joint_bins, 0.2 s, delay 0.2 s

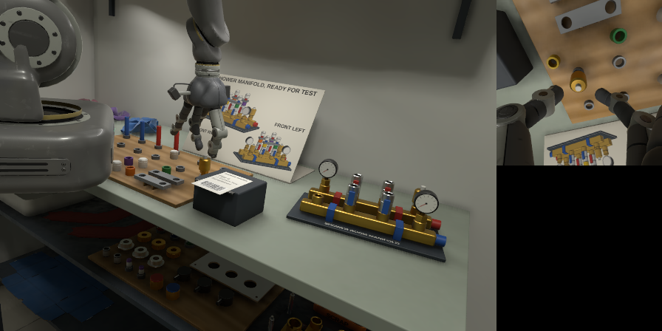R joints -12 20 32 128 -32 38 -56, 387 278 103, 7 3 -100, -30 96 1, 45, tips 0 -35 175, 30 123 158, 0 34 178, -30 124 157. Torso joints 756. Camera 172 -561 330, 36 88 -30, 93 -34 12

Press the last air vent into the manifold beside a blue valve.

124 134 123 129 123 121 135 76 128 128 128 128 128 128 128 128 128 128 128 128 128
